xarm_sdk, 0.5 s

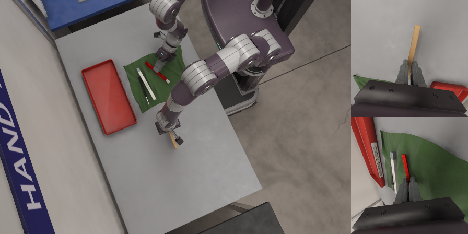R 399 -28 25, 61 30 -74, -66 -33 -68, 8. L 460 271 73, -1 0 -100, 100 1 -1, 12. Base. Camera 514 528 1462, -7 -21 -98, -93 38 -1
right.set_servo_cartesian([399.0, -28.5, 25.1, -137.3, 0.0, -63.7])
right.set_gripper_position(72)
left.set_servo_cartesian([459.9, 271.2, 73.2, -179.7, 0.1, 90.5])
left.set_gripper_position(109)
base.move(0.0, 0.0, 0.0)

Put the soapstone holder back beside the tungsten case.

right.set_servo_cartesian([398.8, -29.0, 20.2, -137.3, 0.0, -63.7])
right.set_gripper_position(0)
left.set_servo_cartesian([459.9, 271.1, 73.2, -179.7, 0.1, 90.5])
left.set_gripper_position(0)
base.move(-0.2, -0.1, 0.0)
